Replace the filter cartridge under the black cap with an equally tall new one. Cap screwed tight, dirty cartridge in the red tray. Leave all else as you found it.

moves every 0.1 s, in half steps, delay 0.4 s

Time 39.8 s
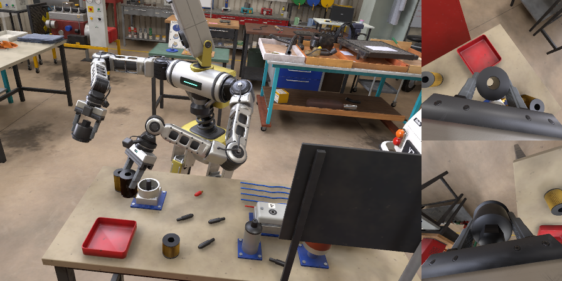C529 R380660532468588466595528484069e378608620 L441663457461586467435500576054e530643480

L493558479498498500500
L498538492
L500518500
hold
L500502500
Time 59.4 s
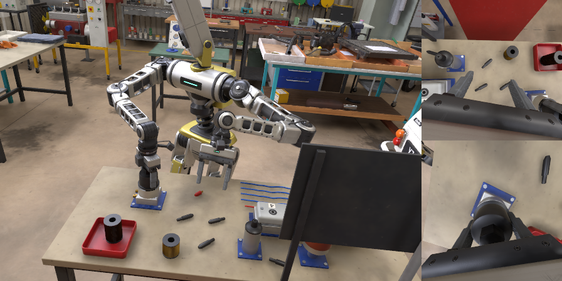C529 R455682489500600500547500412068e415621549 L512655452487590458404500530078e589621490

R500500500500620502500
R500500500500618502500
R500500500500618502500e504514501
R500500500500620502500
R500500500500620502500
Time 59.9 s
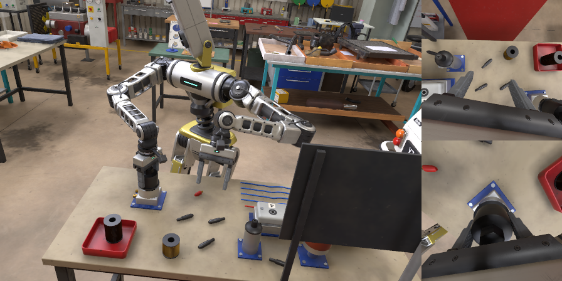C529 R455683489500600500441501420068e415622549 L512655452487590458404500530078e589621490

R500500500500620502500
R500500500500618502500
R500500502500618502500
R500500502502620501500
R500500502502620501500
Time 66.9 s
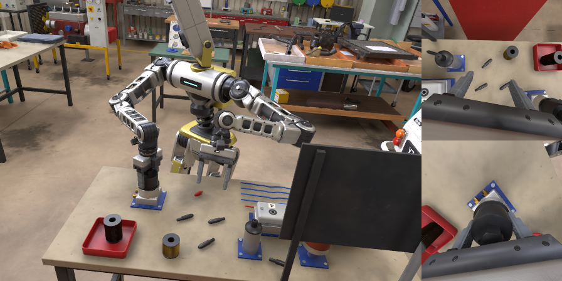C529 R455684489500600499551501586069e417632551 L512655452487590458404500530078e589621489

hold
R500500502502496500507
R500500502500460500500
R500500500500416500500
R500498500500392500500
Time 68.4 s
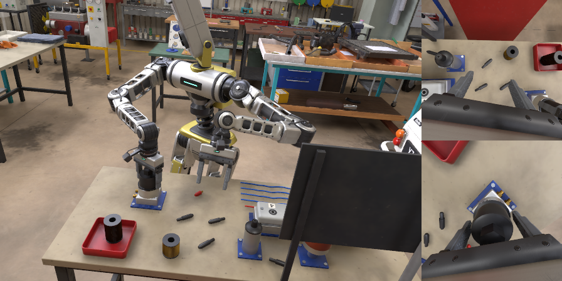C529 R455683489499600500408499540088e416625550 L512655452487590458404500530078e589621489

R500500500500386500500
R502500500500386500500
R500500500502386500500
R500500500502386500500
R500500500500386498500
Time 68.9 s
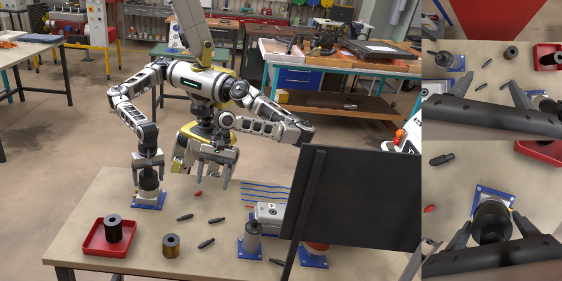C529 R455684489499600500415500447088e416623549 L512655452487590458404500530078e589621489

R500498500500386498500
R498498500502390500460
R500500500502426500460
R500502500500470500460
R500502500500494500490
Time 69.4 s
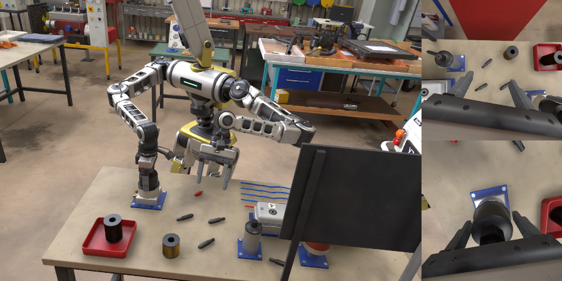C529 R455684489500600500506500400088e415621549 L512655452487590458404500530078e589621489

R500502500500502500490
R500502500500538500490e500510502
R500502500500582500500
R500502500500606500500
R500502500498610500500
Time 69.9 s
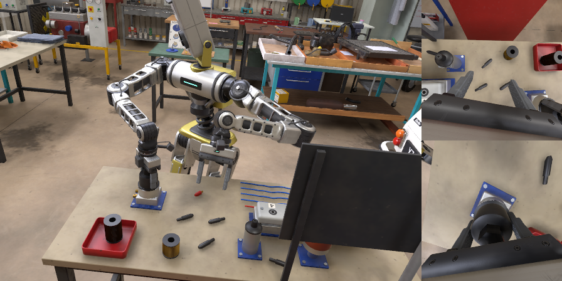C529 R455683489500600500557501418069e415620549 L512655452487590458404500530078e589621489

R500502500499610502500
R500502500500610502500
R500502500500610502500
R500502500500610502500
R500502500500610502500
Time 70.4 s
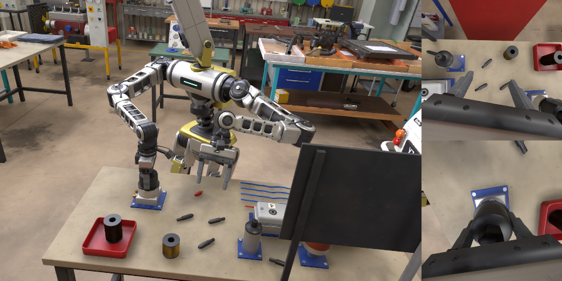C529 R455683489500600501480501402069e415622549 L512655452487590458404500530078e589621490

R500502500500610502500
R500502500500610502500e504514501
R500502500500610502500
R500502500500610502500
R500502500500610502500
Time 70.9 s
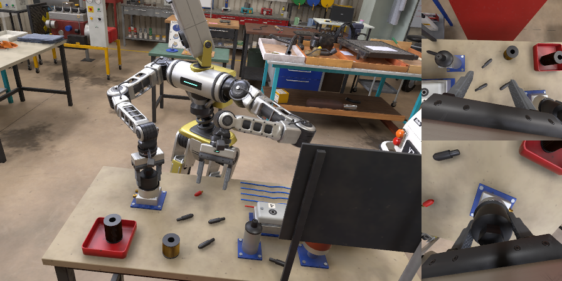C529 R455683489501600500406501467069e415624550 L512655452487590458404500530078e589621490

R500502500500610502500
R500502500502610501500
R500502500502610501500
R500502500502610501500
R500502500502598501500
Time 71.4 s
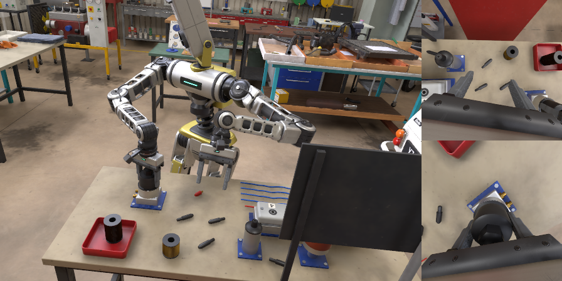C529 R455684489501600500423501564069e416627550 L512655452487590458404500530078e589620490

R500502500502584501500
R500502500502568501500
R500502500502554501500e508512500
R500502500502542501500
R500502500502534500500
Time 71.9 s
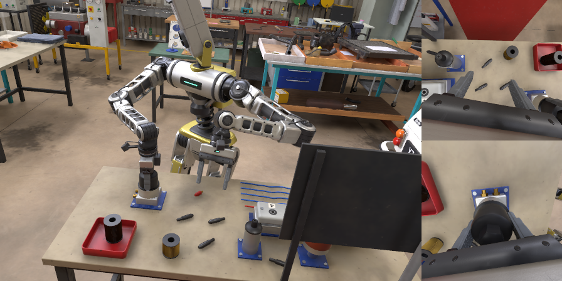C529 R455684489500600499502501600069e416630551 L512655452487590458404500530078e589620490

R500502500502522500500
hold
hold
R500502500502510500521
hold
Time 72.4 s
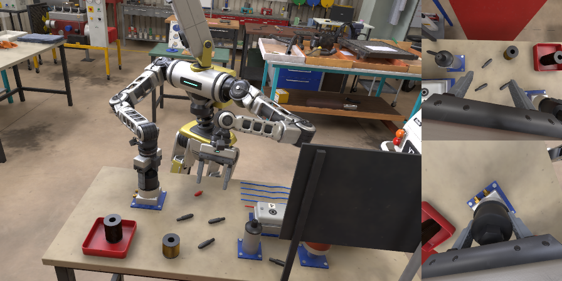C529 R455684489500600499547501588069e417632551 L512655452487590458404500530078e589621490

hold
hold
hold
R500488500500500500500
R500472500
R500442500
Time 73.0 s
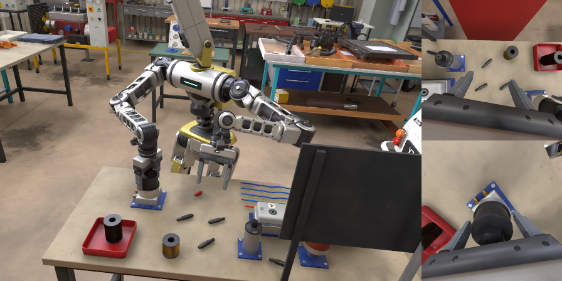C529 R455684489500600500550500586090e418632551 L512655452487590458404500530078e589621490

R500412500
R483400508497494503500
R464402519490486509500
R431430536483476513500
R405462548476468518500
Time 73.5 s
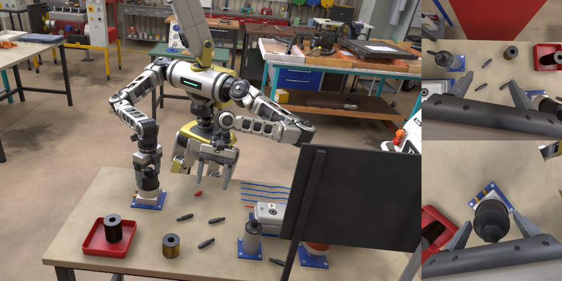C529 R455675489500600500551500586090e417627550 L512655452487590458404500530078e589621490

R390480554470462522500
R390482556470460522500
R400484554474464519500
R413484546478468518500
R434488533483476515500
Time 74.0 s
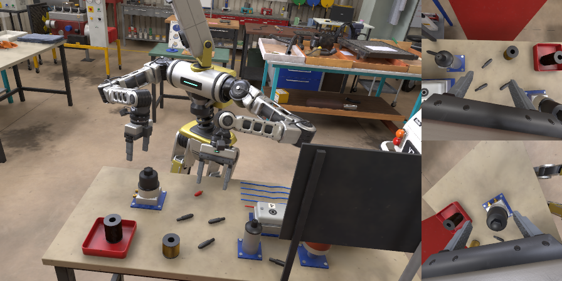C529 R438656498490598483531519593090e396620564 L512655452487590458405500530078e589621490

R460494520490486509500
R482498511495494503500
R495498503498498500500
R498500500
hold
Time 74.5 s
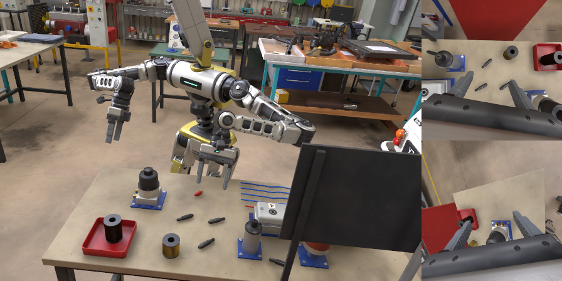C529 R415652510483589458499542591090e382620590 L512655452487590458404500530078e589621490

hold
hold
hold
hold
hold
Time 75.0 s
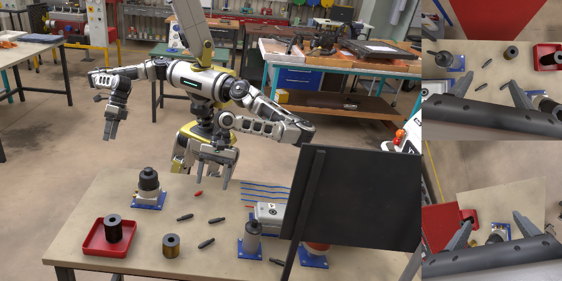C529 R414652511483588457497544590090e382620592 L512655452487590458404500530078e589621490

hold
hold
hold
hold
hold
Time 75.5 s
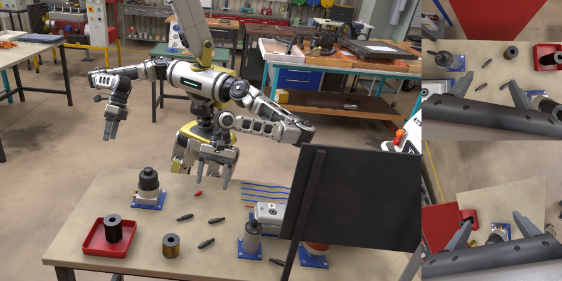C529 R414652511483589457497544590090e382620591 L512655452487590458404500530078e589621490

done
